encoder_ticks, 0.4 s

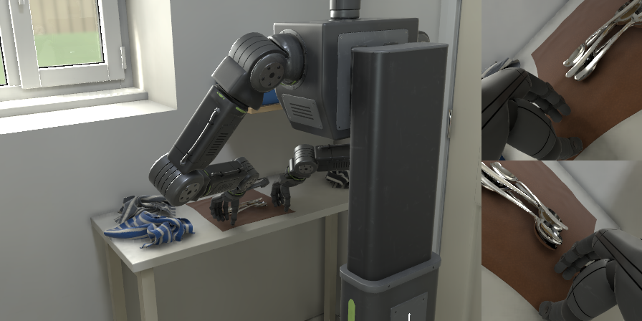R joints 10 28 -53 104 -10 -65 62, 421 -97 820, 3 0 -100, 100 0 3, 35, tips 13 16 105, 17 63 106, 4 63 105, -11 64 102, -23 65 92. L joints 24 33 -71 103 -6 -68 77, 426 90 820, 4 0 -100, -100 -1 -4, 26, tips 12 -20 105, 18 -59 106, 3 -59 105, -10 -60 102, -23 -61 92. Torso joints 851. Base. Camera -798 792 1420, 82 -50 -29, -53 -85 -3
2157,2367,1441,3230,1938,1303,2753,35,13,16,105,17,63,106,4,63,105,-11,64,102,-23,65,92,2317,2420,1236,3217,1983,1280,2925,26,12,-20,105,18,-59,106,3,-59,105,-10,-60,102,-23,-61,92,851,0,0,2048

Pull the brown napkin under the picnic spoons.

2156,2366,1441,3226,1935,1307,2755,14,13,27,103,17,56,105,4,58,105,-11,60,102,-23,62,92,2315,2418,1235,3212,1980,1284,2927,26,13,-20,104,17,-58,105,4,-59,105,-10,-60,102,-23,-61,92,851,0,0,2048
